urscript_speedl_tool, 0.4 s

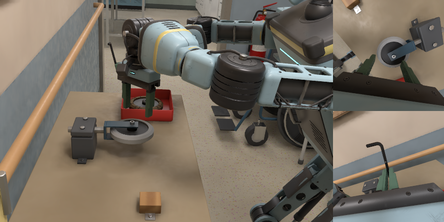R -121 365 1070, -96 26 -5, -2 11 99, 6. L -54 430 918, -1 100 -1, -79 0 61, 70. Base. Camera 580, 2 43 90, 100 -6 0

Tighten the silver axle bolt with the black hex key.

speedl(in_tool([0.029, -0.024, 0.036, 0.24, 0.66, -0.16]), a=5) # right
rq_move(255) # right
speedl(in_tool([0.000, -0.010, -0.009, 0.00, -0.01, -0.70]), a=5) # left
rq_move(92) # left
set_base([0.000, 0.000, 0.000])
